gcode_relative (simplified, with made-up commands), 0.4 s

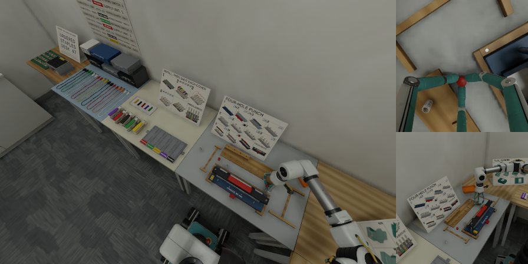R 530 -194 23, 0 0 -100, -49 87 0, 13, tips 0 -13 199, 10 6 199, -12 6 199. Base. Camera 93 29 1044, 45 29 -85, 54 -84 -1

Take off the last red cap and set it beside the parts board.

G91 G1 X-0.9 Y0.1 Z-8.8 A0.0 B0.0 C0.0 S0.0
